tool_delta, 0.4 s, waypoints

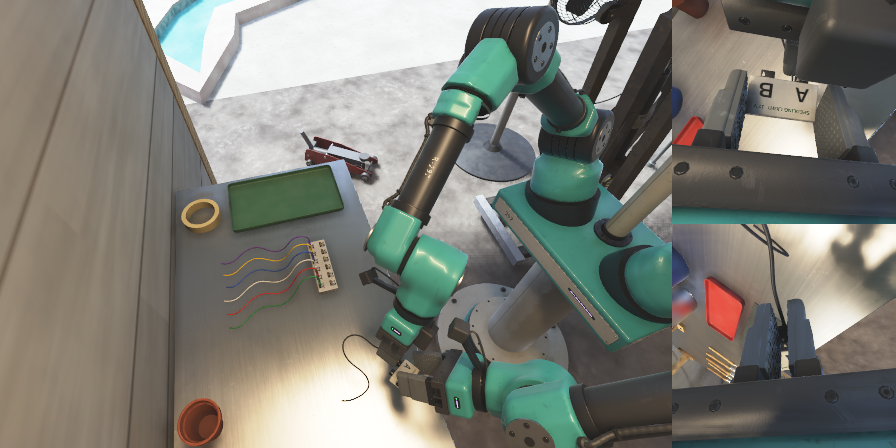R 82 651 204, -30 88 -38, 57 48 67, 10. L 116 638 165, -81 49 30, 55 50 66, 54. Camera 774, -2 80 60, 100 2 0

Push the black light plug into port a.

R500500500500500500518 L500500500500500500490
